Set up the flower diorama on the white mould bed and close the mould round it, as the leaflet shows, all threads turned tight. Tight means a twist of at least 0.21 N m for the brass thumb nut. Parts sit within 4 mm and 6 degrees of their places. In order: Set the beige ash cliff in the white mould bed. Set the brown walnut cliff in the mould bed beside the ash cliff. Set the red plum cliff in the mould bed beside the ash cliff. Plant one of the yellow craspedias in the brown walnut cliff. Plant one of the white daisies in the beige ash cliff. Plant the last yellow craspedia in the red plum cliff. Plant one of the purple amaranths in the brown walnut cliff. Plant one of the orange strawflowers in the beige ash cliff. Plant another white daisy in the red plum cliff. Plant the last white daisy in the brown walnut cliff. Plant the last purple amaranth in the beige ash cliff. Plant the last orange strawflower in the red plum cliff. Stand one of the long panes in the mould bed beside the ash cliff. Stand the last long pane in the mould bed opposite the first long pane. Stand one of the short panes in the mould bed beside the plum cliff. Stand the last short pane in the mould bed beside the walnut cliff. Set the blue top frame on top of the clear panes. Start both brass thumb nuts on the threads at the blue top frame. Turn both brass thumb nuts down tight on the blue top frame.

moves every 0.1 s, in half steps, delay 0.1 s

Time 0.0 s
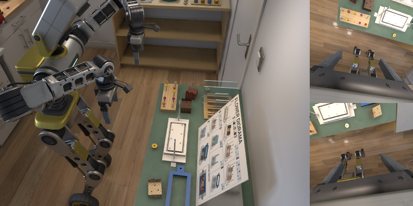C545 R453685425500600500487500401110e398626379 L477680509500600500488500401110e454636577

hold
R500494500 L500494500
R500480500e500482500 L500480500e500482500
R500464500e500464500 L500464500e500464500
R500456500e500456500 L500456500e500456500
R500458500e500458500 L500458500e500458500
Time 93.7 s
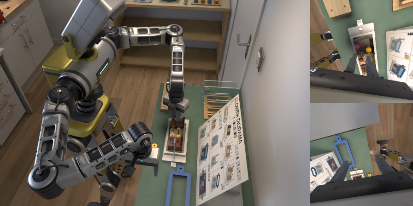C545 R485711373500600499401500516078e420666342 L519732462500600500583500445027e518662534

L484448579501500502497
L478472601e470478600
L478490607
L476500608
L475504610
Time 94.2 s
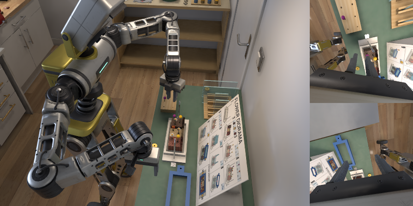C545 R484711373500600499401500516078e420665342 L514723486500600500583500445024e509658560

L476510608
L477526603
L482556583501502502500
L486580560
L493588533
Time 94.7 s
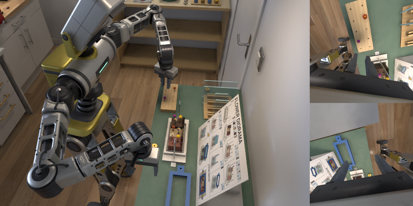C545 R484711373500600499401500516078e420665342 L508732512499600500583500444024e490663581

L497582512
L500562503
L500540500
L500520500
hold
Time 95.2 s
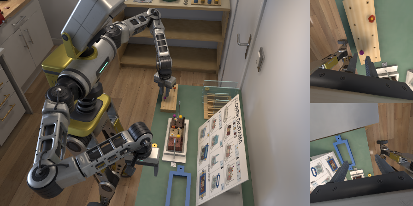C545 R485711373500600499401500516078e420665342 L507749515499600500583501444024e492667579

hold
hold
hold
L500514500
L501528502499498498500
L501532502e508504494
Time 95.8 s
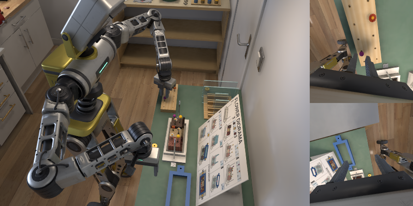C545 R485711373500600499401500516078e420665342 L507752515500600500583500445024e492668579

L500526500
L500514500
hold
hold
L500500500500500500488
hold
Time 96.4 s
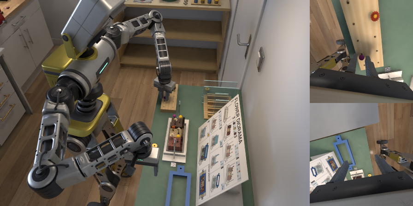C545 R485711373500600499401500516078e420665342 L507756515500600500583500445024e493669578

hold
hold
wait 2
L500478500
L500452500
L500426497
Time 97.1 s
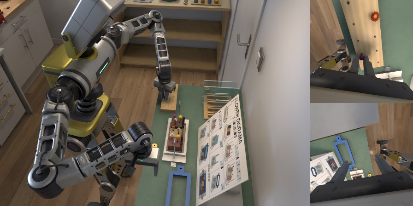C545 R485711373500600499401500516078e420665342 L507752515500600500583500445014e492667580

L501408492
L505400471
L508406443
Re499500498 L512436412e577472429
L516468388
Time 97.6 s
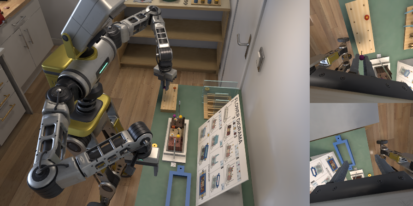C545 R484711373500600499401500516078e420665342 L508728506500600499583499445014e498660574

L517488377
L516496375
L516500375
L517502374
L519506375e530502377
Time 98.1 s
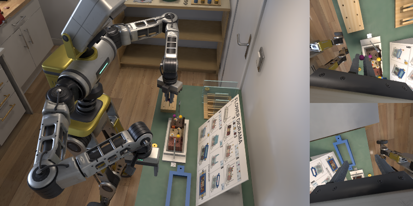C545 R485711373500600499401500516078e420665342 L513726473500600500583500445014e517660540

L517514380
L513538403
L509560431
L507558467
L503546490
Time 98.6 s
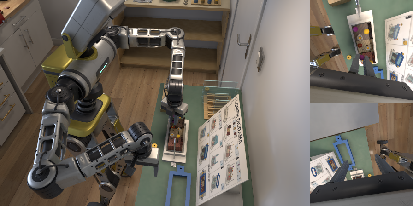C545 R485711373500600499401500516078e420665342 L516735447499600500583501445014e519666517

L502526499
hold
hold
hold
hold
hold
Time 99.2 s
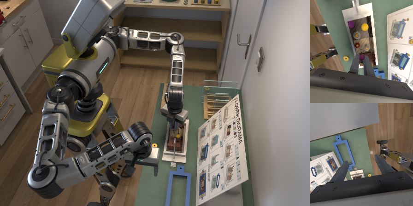C545 R485711373500600499401500516078e420665342 L516739447500600500583500445014e519667517

hold
L500510503
L501518504
L502520503
L501518502
L500516500
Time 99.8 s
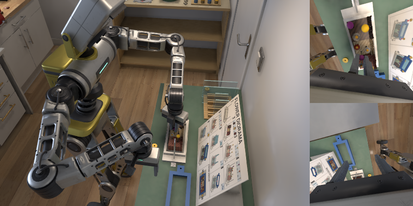C545 R485711373500600499401500516078e420665342 L517743448500600500583500445014e518669517

L500516500
L500518500
L500518500
L500512500
hold
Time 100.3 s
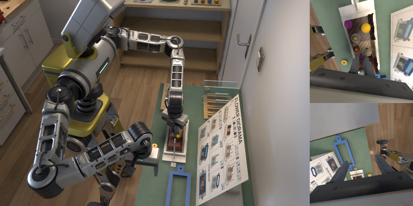C545 R485711373500600499401500516078e420665342 L517747448500600500583500445014e518672517

hold
hold
hold
L500502500500500500506
hold
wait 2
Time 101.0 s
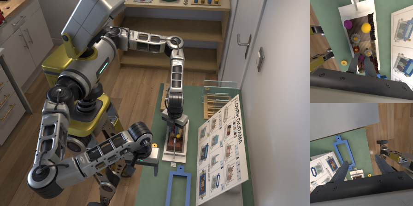C545 R485711373500600499401500516078e420665342 L517747448500600500583500445020e518672517

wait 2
L500478500
L500454503
L498432514502500499500
L496426531
L493448565500498500500
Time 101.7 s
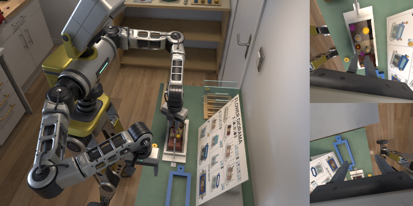C545 R485711373500600499401500516078e420665342 L516734451501600500583500445020e519665521

L490478597
L488496614501498502500
L490500616501496502500e476488611
L494500615
L501500614501498502500
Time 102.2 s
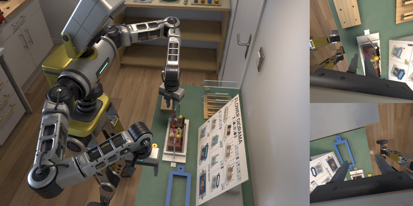C545 R485711373500600499401500516078e420665342 L514731480500600500585500447020e513661551

L511502614501498502500
L517502614500496500511
L519500615
L520500612503498500500
L521500611503498500500
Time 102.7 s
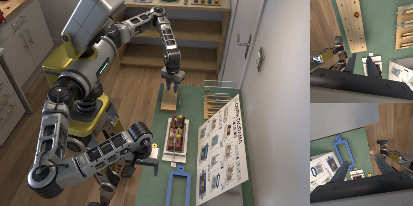C545 R485711373500600499401500516078e420665342 L518731511500600500586500449031e494661578

L521504611500496500500
L519520605
L515540590501498502500
L509564554503498500500
L505576519
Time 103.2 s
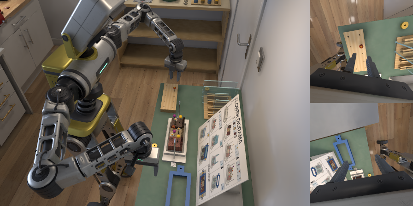C545 R484711373500600499401500516078e420665342 L522740536500600500587500451031e478663588

L501564502
L500542497
L499520498e510496497
L500506500
hold
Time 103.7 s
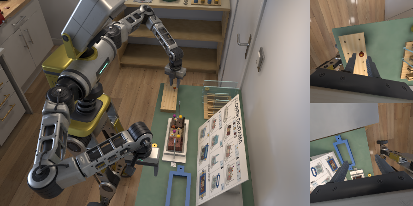C545 R485711373500600499401500516078e420665342 L523750536500600500587500451031e482664587

hold
hold
L499512498500498500500
L498526497
L498530497
L499526498
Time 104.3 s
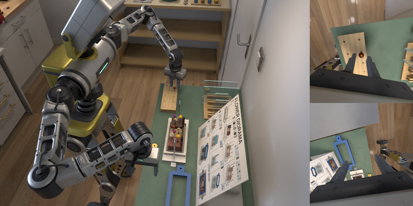C545 R485711373500600499401500516078e420665342 L522753535500600500588500452031e483665585

L500516500
hold
L500500500
L500500500498500501486
hold
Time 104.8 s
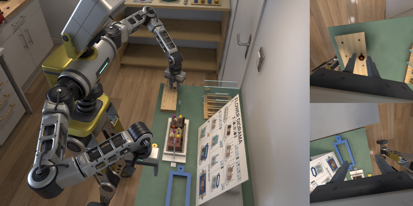C545 R485711373500600499401500516078e420665342 L522756535500600500588500452022e484666585

hold
hold
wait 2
L500478500
L500454500
L500430500
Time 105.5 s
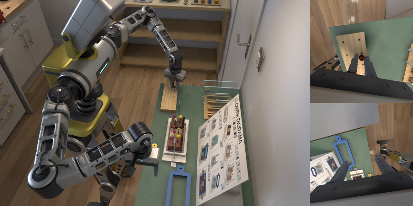C545 R485711373500600499401500516078e420665342 L522751535500600500588500452019e482665586

L500414497
L498400481
L492398461500500500500
L487422429
L483454401
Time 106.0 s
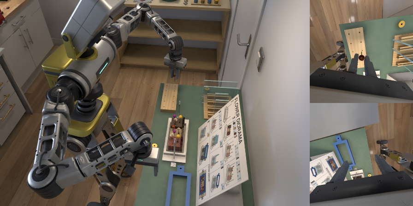C545 R484711373500600499401500516078e420665342 L521727527501600499588499452019e482661587

L481480385e585482440
L480494381e592482422
L480498381
L480500381
L484500380
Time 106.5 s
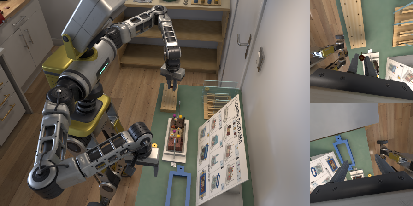C545 R485711373500600499401500516078e420666342 L515724495500600500588500452019e505658565

L487500380
L492500381
L497500380e539496382
L501500379
L504502379
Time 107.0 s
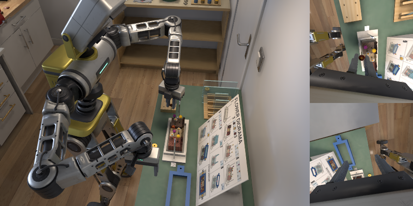C545 R485711373500600499401500516078e420665342 L514724462500600500588500452019e518658533

L504508379
L503514385
L505538407
L505558432
L504558466
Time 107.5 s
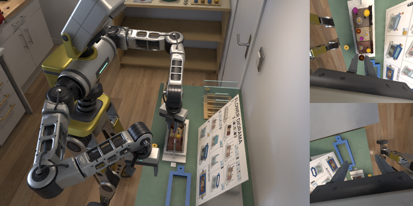C545 R484711373500600499401500516078e420665342 L514732434499600500588501452019e517664505

L504542489
L503522500
hold
hold
hold
L503500500
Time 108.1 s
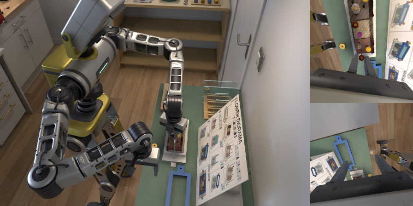C545 R485711373500600499401500516078e420665342 L514738433500600500588500452019e517667504

hold
hold
hold
L498510501
L498518501
L500520500
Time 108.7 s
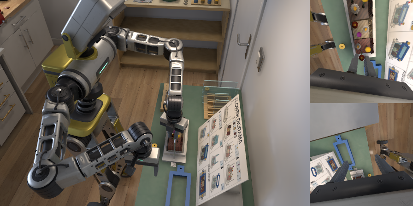C545 R485711373500600499401500516078e420665342 L514739433500600500588500452019e516668504

L500518500
L500516500
L500516500
L500518500
L500518500
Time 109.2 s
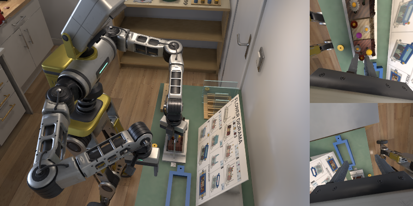C545 R485711373500600499401500516078e420665342 L514744433500600500588500452019e516671503

L500512500
hold
hold
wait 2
L500500500500500500507
hold
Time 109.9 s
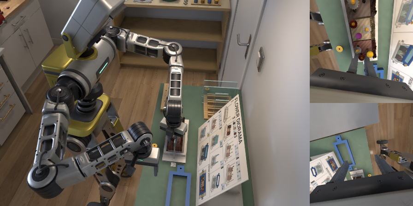C545 R485711373500600499401500516078e420665342 L515746433500600500588500452023e516671503

hold
hold
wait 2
L500480500
L500456500
L501434502502502499500
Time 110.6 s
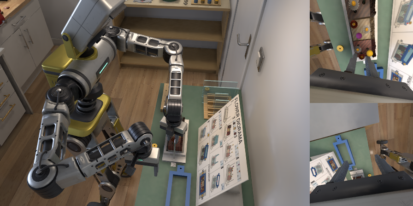C545 R485711373500600499401500516078e420665342 L514741433500600499588500452026e516669503

L506426511502506499500
L527434537500518500500
L549454568501528502494
L562476588501534502500
L566492593500536500500
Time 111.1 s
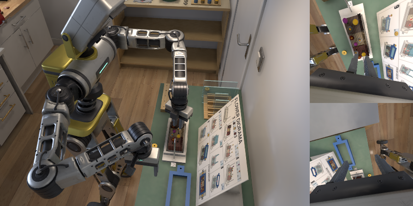C545 R485711373500600499401500516078e420665342 L524727446500600500577500436020e519661517

L566498593500534500500
L566500593500534500500
L566500593501534502500e490494571
L566500593503534500500e488492563
L566500593502534499500e486494560
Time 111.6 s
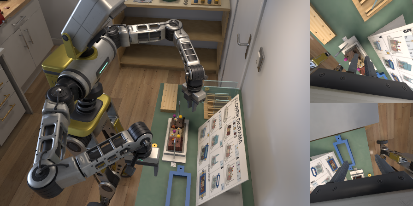C545 R485711373500600499401500516078e420665342 L542726472500600500553500415020e517660538

L566500593500534500500
L567500595500532500500
L566500593500532500500
L566500593500534500500
L566500593502534499500
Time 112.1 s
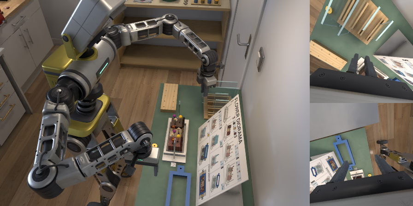C545 R485711373500600499401500516078e420666342 L560726497500600500524500403020e513661551

L566500593502534499500
L565500591500536500500
L561504584500536500500
L553508573502532499500
L537514550502520499500
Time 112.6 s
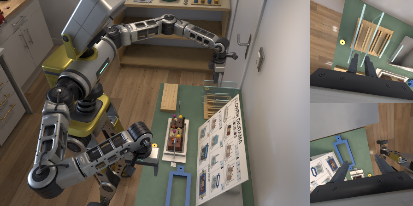C545 R485711373500600499401500516078e420666342 L577727521500600500493500400020e513663553

L521514527502510499500
L509510511
hold
hold
hold
hold
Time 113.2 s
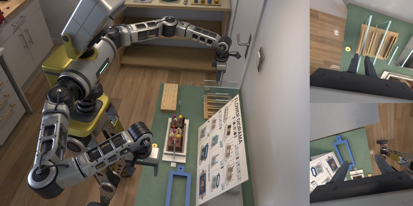C545 R485711373500600499401500516078e420666342 L579729525500600501488501401020e513664551

L501512502
L501524502
L500536500498500501500
L500538500
L500534500
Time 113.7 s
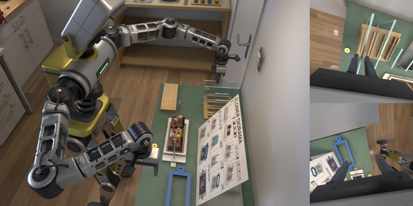C545 R485711373500600499401500516078e420666342 L580736525500600500488500401020e513667550

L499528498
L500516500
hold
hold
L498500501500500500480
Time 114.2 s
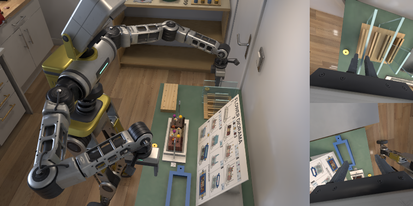C545 R485711373500600499401500516078e420666342 L580740525500600500488500401020e514669549

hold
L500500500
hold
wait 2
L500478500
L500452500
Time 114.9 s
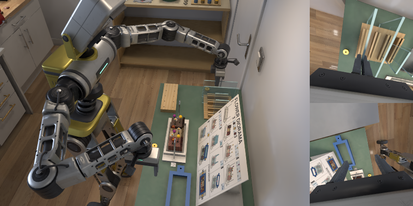C545 R485711373500600499401500516078e420666342 L579739525500600500488500401004e513668550

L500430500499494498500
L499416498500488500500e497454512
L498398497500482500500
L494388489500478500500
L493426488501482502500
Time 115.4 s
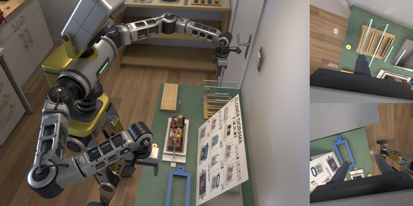C545 R485711373500600499401500516078e420665342 L579717525501600499499499400000e512657553

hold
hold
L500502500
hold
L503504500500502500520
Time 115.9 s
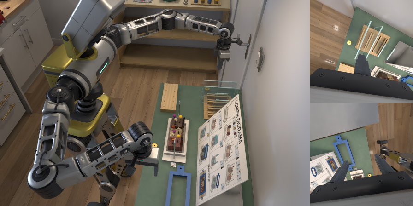C545 R484711373500600499401500516078e420665342 L578710523500600500505500400000e512655553

L511522507500506500500
L516542510500510500500
L513566507500516500500
L508578504500520500500
L504566502500516500500
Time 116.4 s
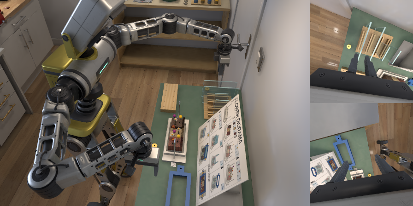C545 R485711373500600499401500516078e420665342 L581724525500600500493500400020e514661549

L501544502500510500500
L500520500
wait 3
L500500500
hold
hold
L499512498
